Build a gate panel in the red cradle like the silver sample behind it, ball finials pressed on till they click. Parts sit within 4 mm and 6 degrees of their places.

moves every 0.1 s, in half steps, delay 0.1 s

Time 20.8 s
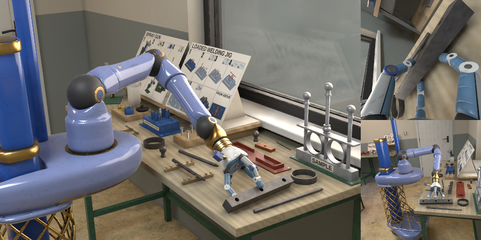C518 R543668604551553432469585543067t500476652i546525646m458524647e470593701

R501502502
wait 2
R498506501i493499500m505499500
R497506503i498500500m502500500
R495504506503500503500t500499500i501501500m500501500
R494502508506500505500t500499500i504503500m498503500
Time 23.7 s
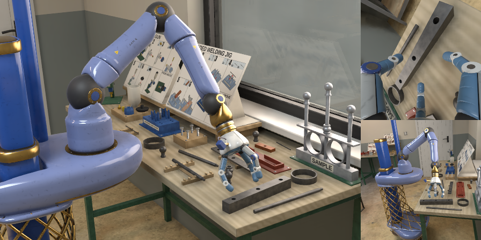C518 R539663610535581453452559565090t500450647i549528646m454527646e478550672

R500500500502500499500t500501500i498499500m501499500
R502496499510510497500t500504500i495497500m504497500
R503490497517524495500t500505500i491495500m504497500
R507480494528540496500t500505500i490495500m504497500
R511470495537554497500t500505500i495498500m504498500
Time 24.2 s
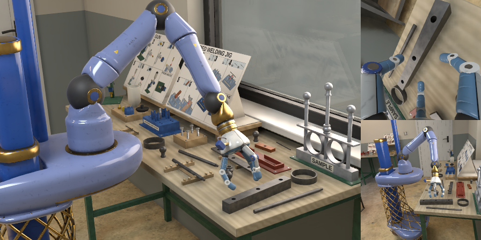C518 R540662610532584456462554575078t500454647i542524646m459523646e479544662

R513460494542568502500t500501500i499499500m502499500
R515454494543578504500t500508499i491494499m511494499e502470401
R514454492539588499500t500501500i498499500m502499500e502486437
R512458490533596492500t500507499i492495499m508496499e502496466
R509460487528604488500t500497500i503502500m497502500e501498483
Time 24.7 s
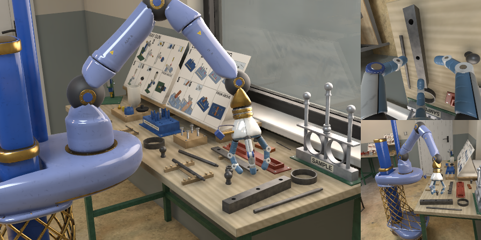C518 R542652608509596474525523594063t500460646i534520646m466519646e479537642

R506460486523606485500e499498496
R506462486518606484500m496502501
R507464488515606487500
R506466486516608491500
R506470486514606492500
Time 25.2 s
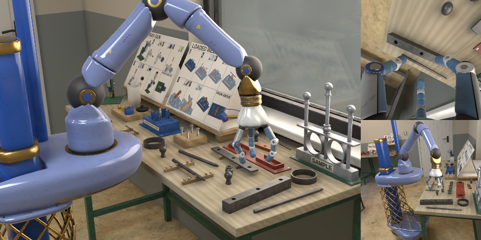C518 R544642606503599487595501533068t500458646i536521646m463521647e480537642

R504476486513608494500
R504482486513606494500
R504490486511596495500
R503500489508582498500
R502520493506566500500
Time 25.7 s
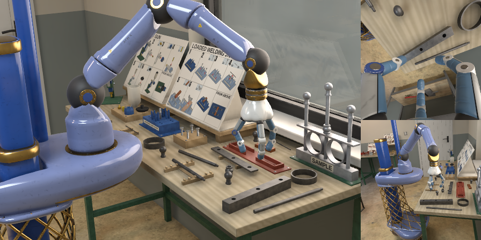C518 R545637602501600497582498443068t500458646i537521646m463521647e483541642

R502544493504550501500
R501558496504530499500
R499562498502512499500e524530503
R499544498
R500518500
